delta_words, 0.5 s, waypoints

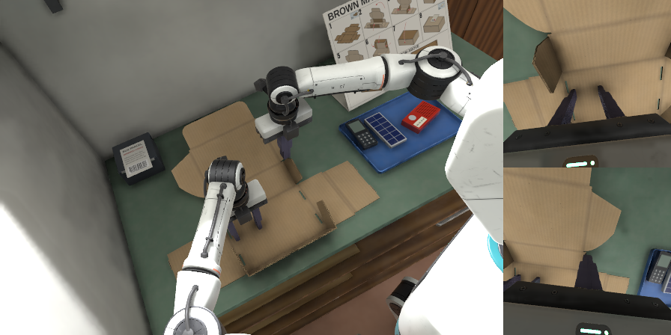R -22 750 566, -4 100 8, 90 0 44, 0. L -136 818 380, 0 100 0, 90 0 44, 53. Base. Camera 833, -12 81 57, 99 15 0

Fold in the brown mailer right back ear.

R right 24 up 7 near 52 tipaway 5 tipleft 2 L left 1 down 21 tipaway 0 open 1 B500500500
